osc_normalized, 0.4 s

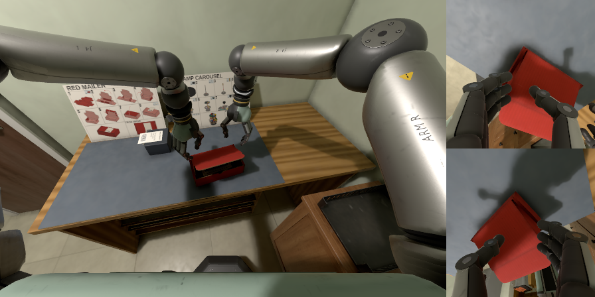R 595 -49 172, -17 10 -98, -34 -94 -4, 57, tips 0 -38 145, 23 37 147, 0 37 147, -23 37 147. L 519 123 174, 1 -4 -100, 72 -69 3, 29, tips 0 24 144, 23 -23 146, 0 -23 146, -23 -24 146. Base. Head 0 48. Camera 134 1 612, 67 0 -75, 0 -100 0

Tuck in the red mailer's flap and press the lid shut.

[0.018, 0.065, 0.033, 0.141, 0.425, -0.793, -0.25, 0.000, -0.035, 0.000, 0.000, 0.033, 0.000, 0.000, 0.033, 0.000, 0.000, 0.037, 0.000, -0.121, -0.130, 0.139, -0.159, 0.008, 0.506, 0.54, 0.000, 0.036, 0.012, 0.000, -0.015, 0.004, 0.000, -0.015, 0.003, 0.000, -0.013, 0.003, 0.000, 0.000, 0.000, 0.000, 0.000]
